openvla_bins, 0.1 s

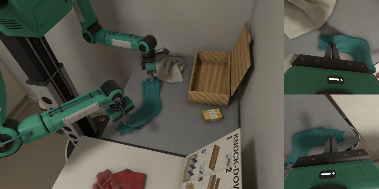R -73 122 909, 19 64 75, -77 57 -29, 3. L 53 -86 1083, 14 73 67, 9 66 -74, 4. Camera 1616, -13 -68 -72

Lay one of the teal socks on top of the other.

124 132 136 128 128 128 0 124 132 136 128 128 128 14
